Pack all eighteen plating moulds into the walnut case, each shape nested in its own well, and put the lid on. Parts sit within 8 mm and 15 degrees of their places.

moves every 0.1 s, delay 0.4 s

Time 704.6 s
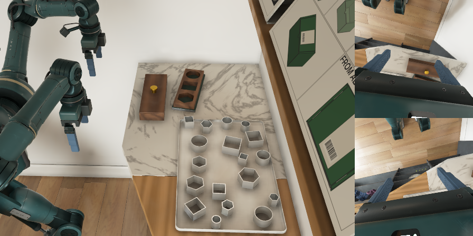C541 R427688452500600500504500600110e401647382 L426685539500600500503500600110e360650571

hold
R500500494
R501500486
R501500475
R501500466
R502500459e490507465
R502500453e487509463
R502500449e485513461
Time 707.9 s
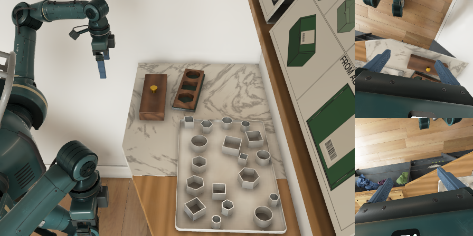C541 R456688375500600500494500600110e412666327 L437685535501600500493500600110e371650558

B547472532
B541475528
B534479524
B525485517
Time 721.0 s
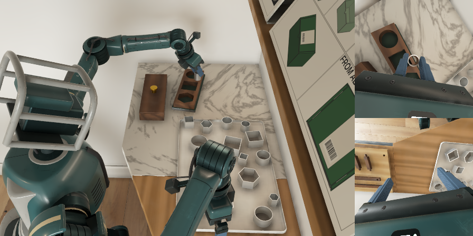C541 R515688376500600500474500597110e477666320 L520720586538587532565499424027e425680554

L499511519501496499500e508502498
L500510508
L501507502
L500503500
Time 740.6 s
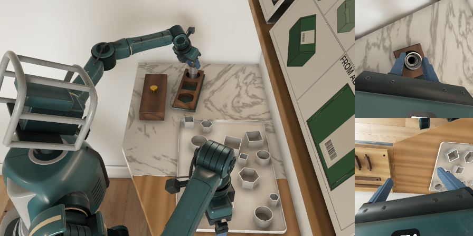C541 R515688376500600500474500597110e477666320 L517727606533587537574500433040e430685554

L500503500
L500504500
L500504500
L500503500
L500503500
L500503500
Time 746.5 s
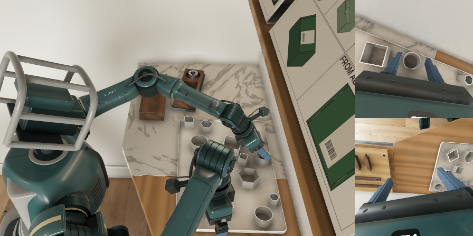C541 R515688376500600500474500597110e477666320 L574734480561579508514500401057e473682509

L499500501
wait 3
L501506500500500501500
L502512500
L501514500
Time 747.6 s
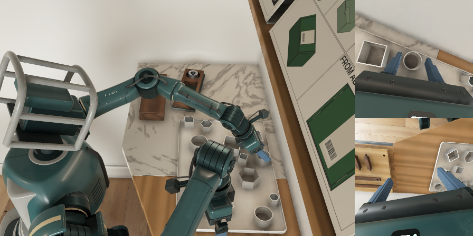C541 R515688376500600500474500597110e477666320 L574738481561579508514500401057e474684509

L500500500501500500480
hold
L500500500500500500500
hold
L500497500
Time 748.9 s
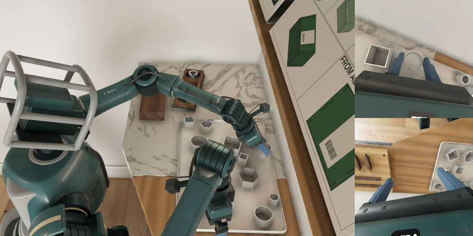C541 R515688376500600500474500597110e477666320 L573725483561579509515500401047e471677511

L475500551500494501500e473495531
L476500551500494500500e473499530
L476500551500493500500e473501528
L476500551500493500500e473502525
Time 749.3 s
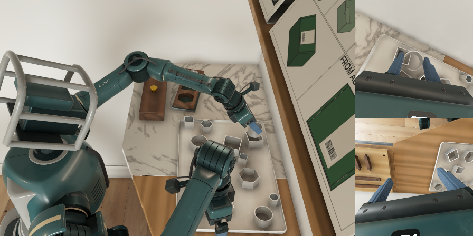C541 R515688377500600500474500597110e477666320 L564719502560579514523500403047e461674526

L476500551500494501500e473503523
L476501552500494501500e473505521
L476500552500494500500e473505519
L476500551500494500500e472507518
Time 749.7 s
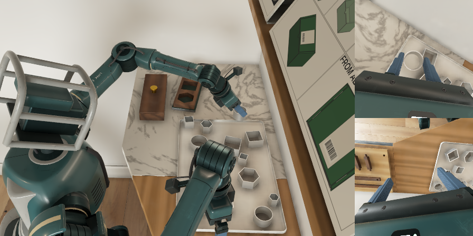C541 R515688376500600500474500597110e477666320 L554719524558579520532500405047e449674539

L476499551500494500500e475507516
L476499551501493500500e477507513
L476500552501493500500e478506511
L476500551500494500500
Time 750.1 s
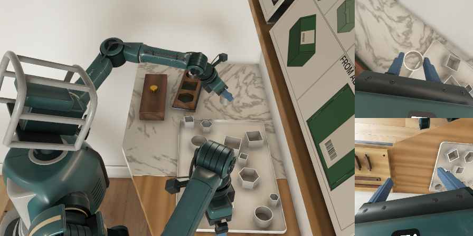C541 R515688376500600500474500597110e477666320 L544720547556579524540500408047e437676548

L476500550500494500500
L477500548500494500500
L480500544500494500500
L481500541501495500500
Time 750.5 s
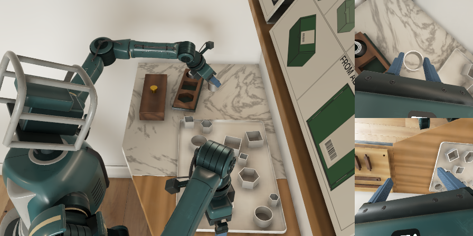C541 R515688376500600500474500597110e477666320 L533719569553579530549500413047e428679553

L483501536501495500500e493502502
L485502532500496500500e495501501
L488505526500497500500
L490510521500497500500
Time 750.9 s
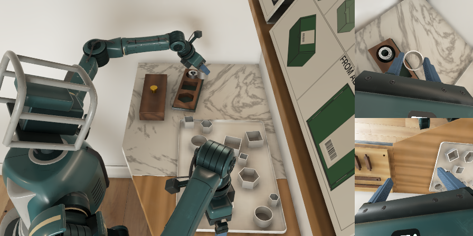C541 R515688376500600500474500597110e477666320 L524720590550579534556500417047e422683556

L493513514
L496513508501499500500
L498511504
L499508501
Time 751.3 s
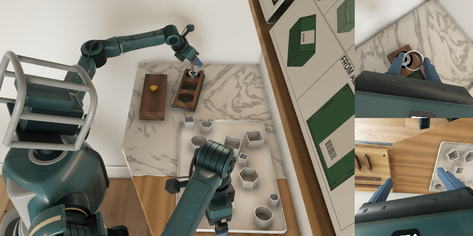C541 R515688376500600500474500597110e477666320 L518721603548579537560500420047e421685557

L500505500
hold
hold
hold
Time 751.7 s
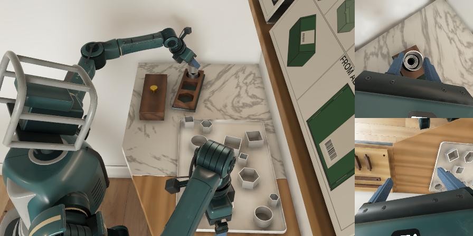C541 R515688376500600500474500597110e477666320 L516726606548579538562501421047e420687557

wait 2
L501502500
L502504500
L501504500
L500503500
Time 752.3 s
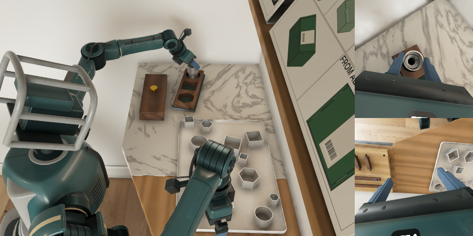C541 R515688376500600500474500597110e477666320 L517727606548579538562501421047e420687557

L499503500
L500504500
L500503500
L500503500
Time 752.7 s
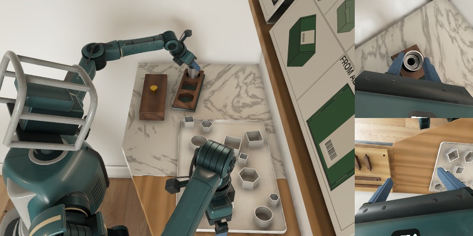C541 R515688376500600500474500597110e477666320 L517729606548579538562501421047e421687557

L500503500
L500504500
L500505500
L500506500
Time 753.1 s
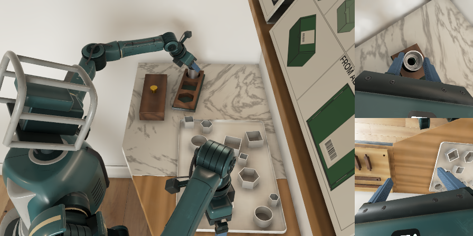C541 R515688376500600500474500597110e477666320 L517730606548579538562501421047e421688557

L500506500
L500505500
L500505500
L500506500
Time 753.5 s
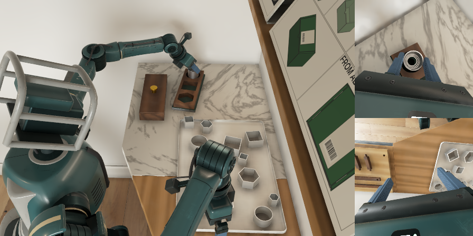C541 R515688376500600500474500597110e477666320 L517732606548579538562501421047e420688557

L500506500
L500506500
L499505500
L499504500
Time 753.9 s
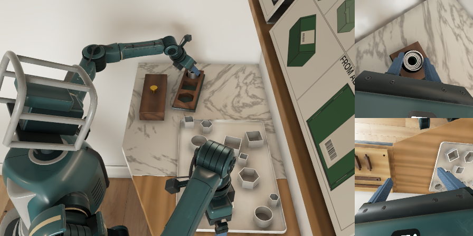C541 R515688376500600500474500597110e477666320 L517735606548579538562501421047e420689558

hold
hold
L500500500499500500510
L500500500499500500507
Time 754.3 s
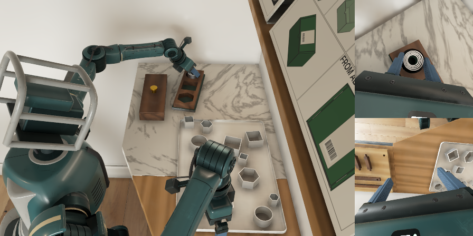C541 R515688376500600500474500597110e477666320 L517737606548579538561501421047e420690558

hold
hold
L500497500
L500487500e501493499
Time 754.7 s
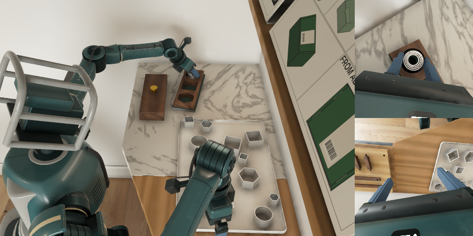C541 R515688376500600500474500597110e477666320 L517737606548579538562500421054e420690558

L502478496500501500510e500490498
L506478479500503500500e498491499
L510484462500506500500e495491499
L513491452500508500500
L514497447500509500500
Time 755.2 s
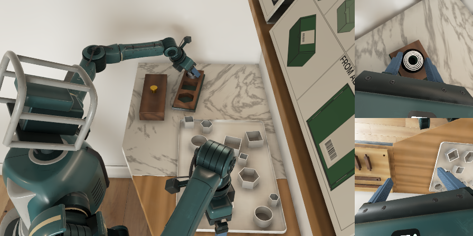C541 R515688376500600500474500597110e477666320 L517734606548579538561500421054e420688557

L515500445500509500500
L515500446500509500500
L515501446499509500500e509492496
L514501446499509500500
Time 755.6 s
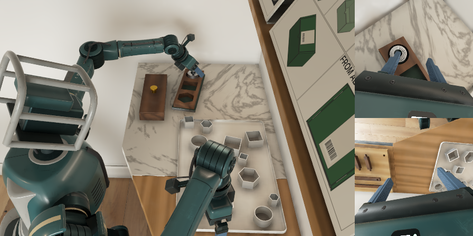C541 R514688376500600500474500597110e477666320 L521728589551579533554500416064e419685557

L514500446500509500500
L514500446500509500500
L514500445499509500500
L514500446499509500500e520490490
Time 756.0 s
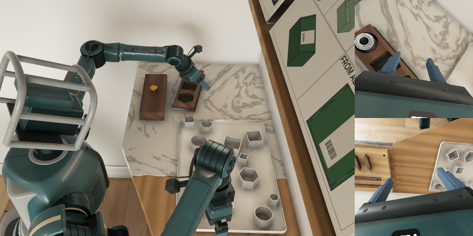C541 R515688376500600500474500597110e477666320 L527728565556579526542500409064e422682556

L514500446500509500500e523487487
L514500446500509500500
L514501446499509500500
L514501447499509500500
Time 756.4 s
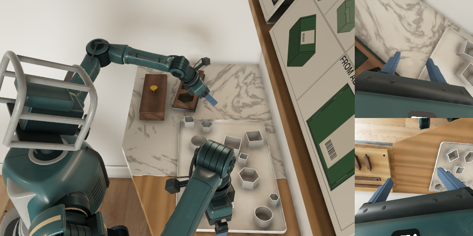C541 R515688376500600500474500597110e477666320 L533728542559579518530500405064e430679552

L514500446500509500500
L514499446500509500500e527491478
L514500446500509500500
L514500446500509500500
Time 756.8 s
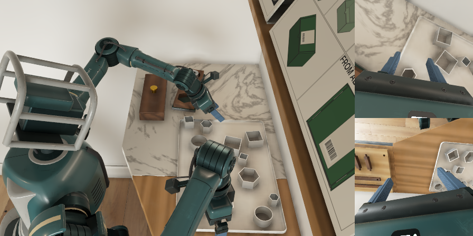C541 R515688376500600500474500597110e477666320 L539728518561579510517500401064e441676546

L514500446500509500500
L514499447499509500500e526498472
L513500446499509500500e524497470
L514500446500509499500
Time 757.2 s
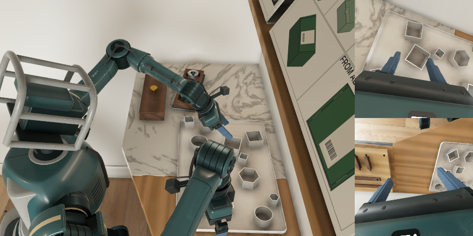C541 R515688376500600500474500597110e477666320 L545728494561579502503500400064e453674535

L514500445500509499500
L514499446500509500500
L514500447500509500500e520505463
L514500446499509499500e519506461
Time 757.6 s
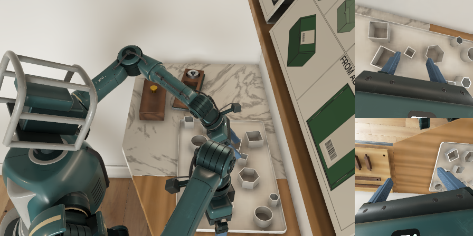C541 R515688376500600500474500597110e477666320 L551728471561579494490500401064e463673522

L514500446499509499500e518509459
L513500447500508499500
L512503452500507500500
L510507460500506500500
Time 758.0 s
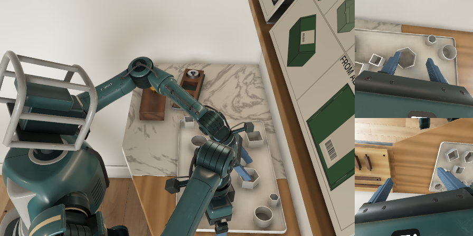C541 R515688376500600500474500597110e477666320 L557728447559579486477500403064e472676506

L507513476500504499500
L503515488500503499500
L501509496
hold
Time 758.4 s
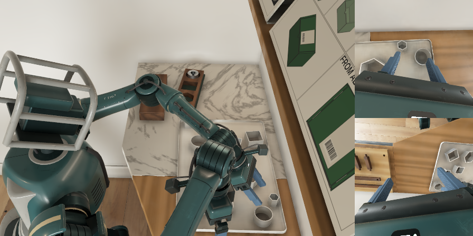C541 R515688376500600500474500597110e477666320 L561729425557580479466499406064e478682488

hold
hold
L502507500
L502513499
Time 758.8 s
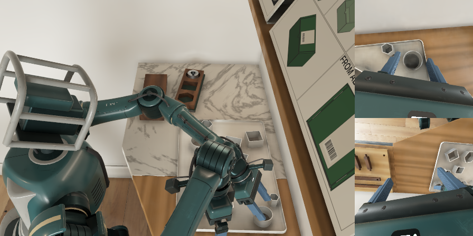C541 R515688376500600500474500597110e477666320 L563734420557579477462500407064e479685486

L501514499500499500500e500503498
L501511500
hold
hold
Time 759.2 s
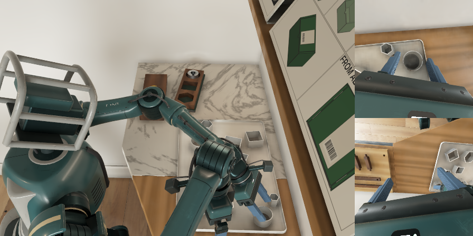C541 R515688376500600500474500597110e477666320 L563736419557579477462500407064e479687485

L500500501
L500500500500500500480
L500500500
hold
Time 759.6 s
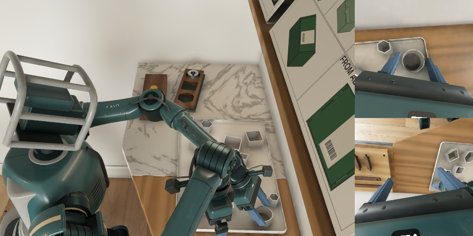C541 R515688376500600500474500597110e477666320 L563739419557579477463500407064e479687485

hold
hold
hold
L500492500
L500478500
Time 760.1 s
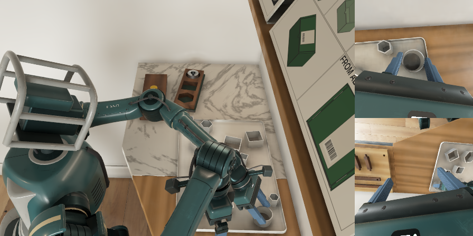C541 R515688376500600500474500597110e477666320 L563739419557579477463500407053e479687485

L499464504
L498456509500499500500
L495461521500497500500e491476517
L490477537500494500500e488477533
L487492551500492500500e486482544
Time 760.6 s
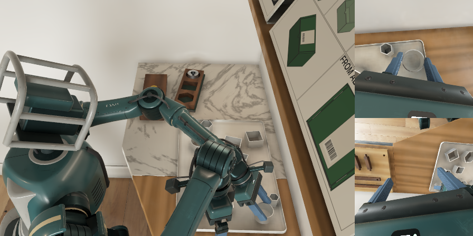C541 R515688376500600500474500597110e477666320 L563731420557579477463500407053e478684485

L486499554500491500500
L486500554500491501500
L486501554500491501500
L486501554500491500500e479493537
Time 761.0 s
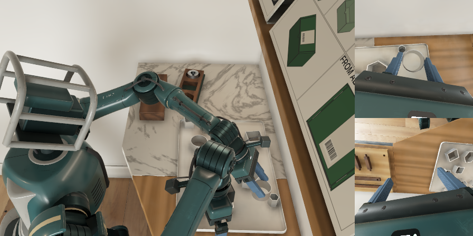C541 R515688376500600500474500597110e477666320 L560719435559579482471500404053e474675498

L486501554500491500500e477493535
L486500554500492501500e477496533
L486500554500492501500
L486500554500491500500
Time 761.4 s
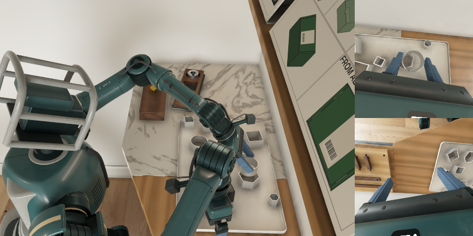C541 R515688376500600500474500597110e477666320 L554720458561578490484500401053e466672516

L487500553501491500500
L487501553501491501500e475502525
L486500554500491501500e474501523
L486499553500491500500e473503522
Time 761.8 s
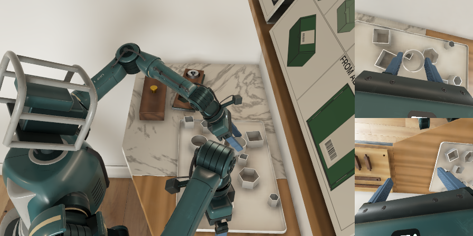C541 R515688376500600500474500597110e477666320 L548719482562578497497499400053e456671531

L486500553500491500500e474507521
L487500553500492500500e474507519
L486500554500492500500e475507517
L486500554500491500500e476507515
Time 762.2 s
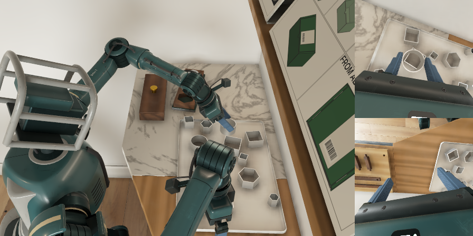C541 R514688376500600500474500597110e477666320 L542719505561579506510500401053e445672541

L486500554501491500500e478508513
L486500554501491500500e479508511
L486500553500491500500e480509510
L486499553500491500500e482507508
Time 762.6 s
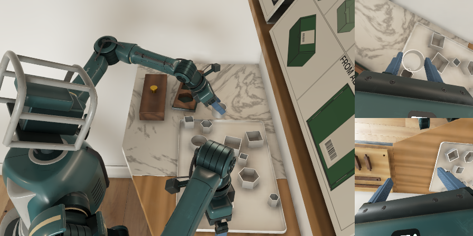C541 R515688376500600500474500597110e477666320 L537719529560579513522499403053e434676549

L486500554500491500500
L486500553500491500500
L486500553500491500500
L486500552501491500500
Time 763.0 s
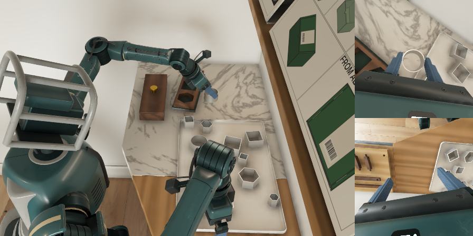C541 R515688376500600500474500597110e477666320 L531719552558579521535499406053e425679554

L486500550501492500500e493502502
L488500547500493500500
L488499544500493500500
L489501539501493500500
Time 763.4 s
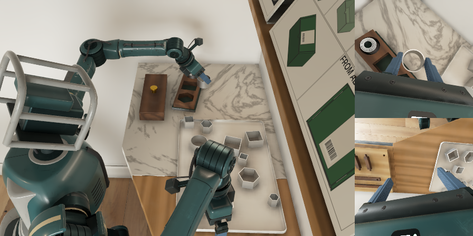C541 R515688376500600500474500597110e477666320 L525720576554579529547499412053e420683556

L491501535501494500500
L493505529500495500500
L494509523500496500500
L495512516501497500500
